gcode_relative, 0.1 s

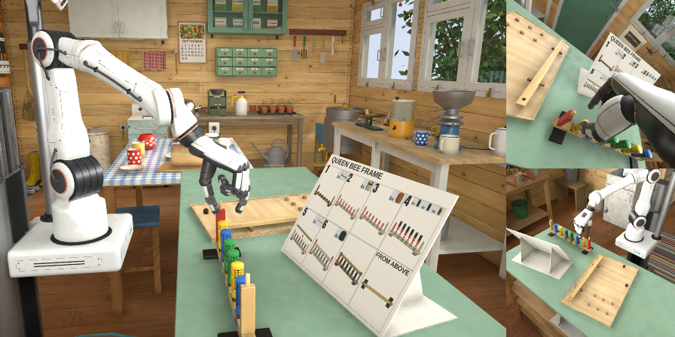R 479 -217 146, 2 -2 -100, 100 -7 2, 20, tips 22 38 176, 21 97 178, 9 61 101, -14 57 91, -31 56 81. Base. Camera 386 -1229 486, 15 96 -23, 99 -15 1

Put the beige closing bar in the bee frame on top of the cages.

G91 G1 X2.3 Y2.5 Z2.9 A0.0 B0.0 C0.0 S20.4
M100 (middle) 0.1 -0.2 1.6
